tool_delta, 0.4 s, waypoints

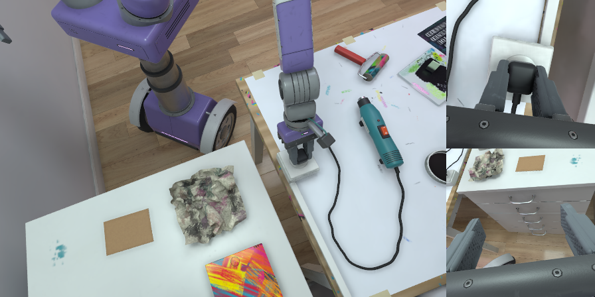R -583 388 419, 52 57 -63, -82 13 -56, 94. L 128 663 240, 12 93 -34, -94 0 -34, 31. Camera 740, -11 92 38, 99 12 0

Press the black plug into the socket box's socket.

R500500500 L497500509500500500469
